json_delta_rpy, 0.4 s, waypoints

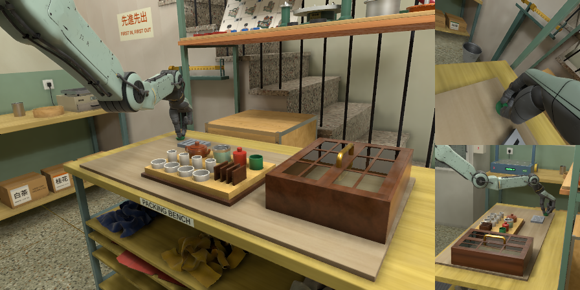R 818 258 45, 0 0 -100, 94 35 0, 5, tips 19 43 149, 31 67 150, 9 66 150, -13 49 78. Base. Camera -151 -499 351, 82 49 -29, 50 -87 -5

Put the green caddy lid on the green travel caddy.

{"arm": {"position": {"x": -12.4, "y": -18.6, "z": 70.0}, "rotation": {"roll": 0.0, "pitch": -0.2, "yaw": -0.7}, "grip": 0.00, "thumb": {"thumb_x": 1.0, "thumb_y": 7.8, "thumb_z": -2.0}, "index": {"index_x": -1.0, "index_y": -5.0, "index_z": -1.9}, "middle": {"middle_x": -1.0, "middle_y": -3.1, "middle_z": -2.0}, "ring": {"ring_x": 0.0, "ring_y": 0.0, "ring_z": -4.3}}}
